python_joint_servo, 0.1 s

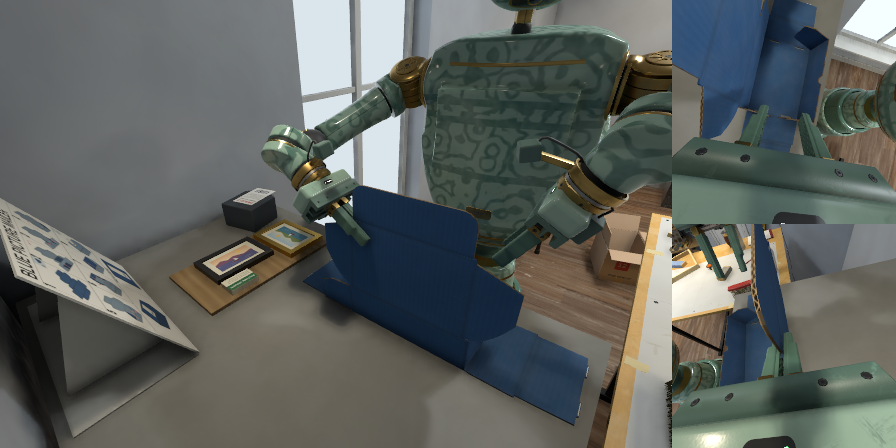R joints 61 36 -48 91 125 -83 -26, 524 -79 191, 2 82 -58, 100 -3 0, 3. L joints 78 50 -68 113 125 -89 -6, 437 125 192, -2 -52 -85, -100 2 1, 44. Torso joints 348. Base. Camera 915 194 474, -67 -57 -48, -62 78 -5
right.servo_j([1.068, 0.628, -0.843, 1.584, 2.189, -1.443, -0.452])
right.gripper.move(0.003)
left.servo_j([1.363, 0.875, -1.194, 1.972, 2.174, -1.545, -0.104])
left.gripper.move(0.044)
torso.move(0.348)
base.move(0.000, 0.000, 0.000)

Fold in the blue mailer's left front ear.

right.servo_j([1.064, 0.626, -0.844, 1.579, 2.191, -1.443, -0.456])
right.gripper.move(0.000)
left.servo_j([1.308, 0.905, -1.106, 1.881, 2.282, -1.488, -0.280])
